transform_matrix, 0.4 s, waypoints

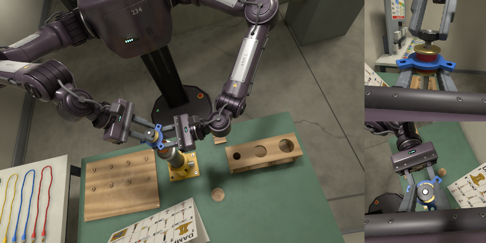R 552 -33 1203, 20 53 -82, 93 -36 0, 29. L 552 -36 1134, -10 -99 -4, -99 10 0, 40. Base. Camera 820 118 1745, -44 -8 -89, 25 94 -21
right matrix: 0.294 0.934 0.203 0.552 0.766 -0.357 0.534 -0.033 0.572 -0.002 -0.820 1.203; gripper: 0.029
left matrix: -0.008 -0.995 -0.102 0.552 -0.035 0.102 -0.994 -0.036 0.999 -0.004 -0.035 1.134; gripper: 0.040
base: 0.000 0.000 0.000

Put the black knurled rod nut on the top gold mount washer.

right matrix: 0.294 0.934 0.203 0.552 0.765 -0.357 0.535 -0.033 0.573 -0.001 -0.820 1.197; gripper: 0.000
left matrix: -0.006 -0.995 -0.103 0.552 -0.038 0.103 -0.994 -0.036 0.999 -0.002 -0.038 1.133; gripper: 0.031
